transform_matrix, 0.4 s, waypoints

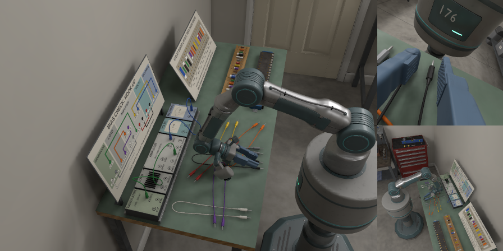R 362 20 41, -91 -11 -40, -18 97 15, 32. Base. Camera 252 995 1328, 26 -63 -73, -94 -33 -5
matrix: -0.377 -0.184 -0.908 0.362 -0.207 0.972 -0.111 0.020 0.903 0.146 -0.405 0.041; gripper: 0.032
base: 0.000 0.000 0.000

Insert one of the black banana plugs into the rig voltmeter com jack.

matrix: -0.382 -0.175 -0.907 0.357 -0.205 0.974 -0.102 0.019 0.901 0.147 -0.408 0.030; gripper: 0.016
